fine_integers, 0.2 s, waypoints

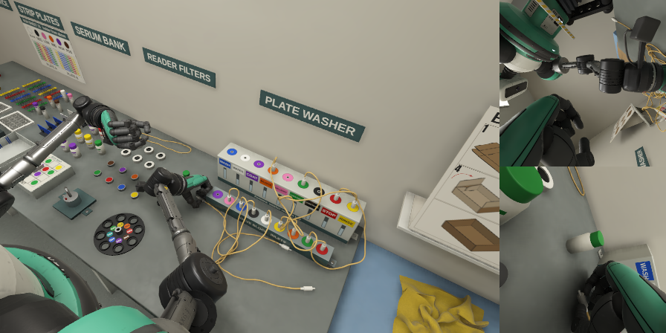R 526 84 0, 12 -43 -89, 96 27 1, 6, tips 18 32 106, 18 62 108, 6 43 74, -10 40 66, -22 39 60. L 463 189 277, 54 -84 10, 84 54 0, 6, tips 17 -32 106, 18 -62 108, 6 -44 74, -10 -40 66, -21 -39 59. Base. Camera 77 -306 754, 63 32 -70, 51 -86 7
52570,8381,40,16613,21769,-3911,600,1756,3176,10639,1787,6235,10759,616,4316,7399,-986,4005,6608,-2155,3916,5972,46297,18887,27733,7281,13402,-8061,594,1747,-3176,10615,1792,-6186,10761,631,-4356,7408,-981,-3989,6632,-2148,-3866,5937,0,0,0

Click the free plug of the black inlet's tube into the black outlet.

52572,8296,17,16614,21780,-3921,604,1730,3135,10646,1784,6282,10791,621,4306,7407,-987,3995,6618,-2139,3918,5982,46323,18858,27726,7281,13407,-8062,587,1750,-3170,10616,1820,-6202,10747,570,-4361,7386,-990,-3949,6606,-2128,-3864,5939,4,-6,-1
